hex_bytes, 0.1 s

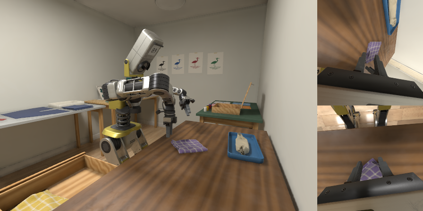R 68 347 959, 0 100 0, 34 0 94, 46. L 223 254 1156, 15 66 -74, 13 -76 -64, 24. Base. Camera 1203, 0 17 99, 100 0 0

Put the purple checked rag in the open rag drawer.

7747B176A7FF7FE74983A800800800800800800C7C800800800
